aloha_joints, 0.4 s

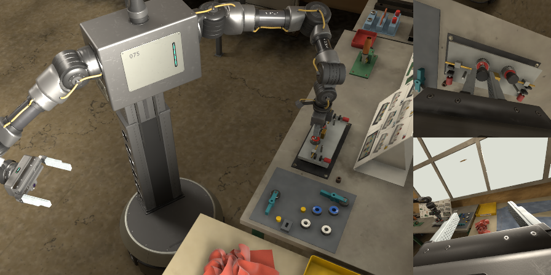R joints -8 58 48 118 -59 27 -104, 453 -440 463, 70 71 -7, 71 -70 -5, 110. L joints 75 71 -95 98 -72 -7 153, 419 519 113, 0 0 -100, -60 80 0, 25. Torso joints 884. Camera 1327 -417 1435, -61 30 -73, 49 87 -5
[1.316, 1.236, -1.665, 1.714, -1.253, -0.126, 2.676, 0.23, -0.138, 1.009, 0.844, 2.053, -1.023, 0.468, -1.810, 1.00, 0.884]

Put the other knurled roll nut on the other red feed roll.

[1.287, 1.228, -1.671, 1.696, -1.219, -0.136, 2.662, 0.00, -0.138, 1.009, 0.844, 2.053, -1.024, 0.468, -1.809, 1.00, 0.883]
